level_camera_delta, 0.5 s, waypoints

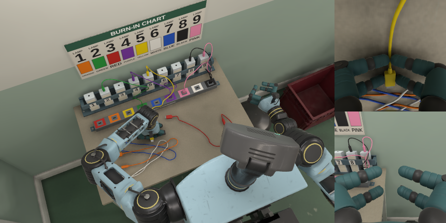R 372 1148 643, -38 9 92, 93 0 38, 22, tips 19 -19 109, 19 19 109, -19 19 109, -19 -19 109. L -91 1333 485, 0 100 0, 98 0 19, 0, tips 19 8 109, 19 -9 109, -19 -16 108, -19 16 108. Base. Camera 2125, -1 91 41, 100 1 0

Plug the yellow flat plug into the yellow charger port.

R500500500500500500501t500500500i500500500m500500500r500500500 L499503500500500500499t500493495i500510493m500511494r500489494 B500500500
